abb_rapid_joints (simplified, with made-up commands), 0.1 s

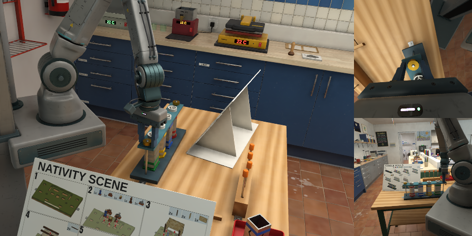R joints 9 25 -50 139 41 30 63, 254 -264 149, 1 -1 -100, -41 91 -1, 39. Torso joints 575. Base. Camera -244 -1072 714, 54 71 -45, 82 -57 8
MoveAbsJ [9.3,25.1,-50.0,138.9,40.8,30.0,62.9], v10, fine, tool0;
g_MoveTo 38.7;
Set_torso [575.5];
Set_base [0.0,0.0,0.0];

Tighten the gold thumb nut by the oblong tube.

MoveAbsJ [9.0,25.2,-50.2,138.9,40.8,30.2,63.5], v20, fine, tool0;
g_MoveTo 39.8;
Set_base [0.0,-0.1,0.0];
